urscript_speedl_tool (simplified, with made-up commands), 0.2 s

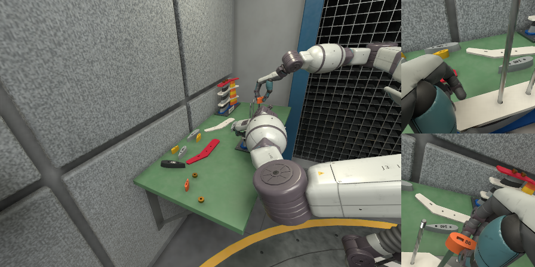R 344 376 1055, -13 99 -4, -59 -5 81, 12, tips 23 44 152, 34 78 154, 10 76 154. L 220 540 898, 23 89 39, 86 0 -51, 35, tips 23 -20 140, 24 -96 141, 8 -55 92. Base. Camera 1422, -4 49 87, 100 8 0

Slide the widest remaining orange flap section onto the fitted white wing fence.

right: speedl(in_tool([-0.025, -0.010, 0.156, 0.00, 0.09, 0.00]), a=5)
right: rq_move(255)
right: set_thumb([0.000, 0.000, 0.000])
right: set_index([0.000, 0.000, 0.000])
right: set_middle([0.000, 0.000, 0.000])
left: speedl(in_tool([0.000, 0.000, 0.000, 0.00, 0.00, 0.00]), a=5)
left: rq_move(181)
left: set_thumb([0.000, 0.000, 0.000])
left: set_index([0.000, 0.000, 0.000])
left: set_middle([0.000, 0.000, 0.000])
set_base([0.000, 0.000, 0.00])
